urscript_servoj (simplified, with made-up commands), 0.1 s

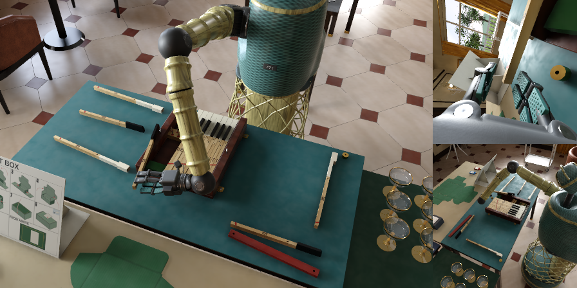R joints 112 9 26 83 -100 -99 56, 861 -325 889, 10 -96 -25, -3 25 -97, 46. Torso joints 586. Base. Camera 1642 158 2050, -66 -18 -73, -28 96 2
servoj([1.9525, 0.1621, 0.4488, 1.4473, -1.7502, -1.7207, 0.9793])
rq_move(151)
set_torso([0.586])
set_base([0.000, 0.000, 0.0000])

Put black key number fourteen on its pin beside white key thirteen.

servoj([2.0119, 0.1343, 0.4175, 1.4689, -1.6988, -1.7015, 0.9617])
set_base([0.000, 0.000, -0.0003])
